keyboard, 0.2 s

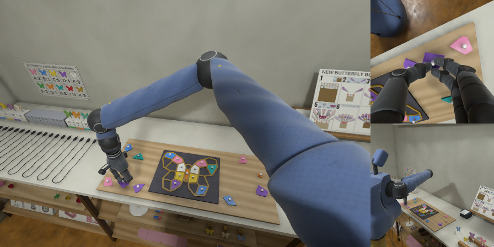R -300 726 476, 0 100 0, -79 -1 61, 1, tips 0 -13 176, 15 13 178, -15 8 177. Head -17 38. Camera 787, 0 62 78, 100 0 0

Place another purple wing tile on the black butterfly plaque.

> d23 r12 w4 q9 x1
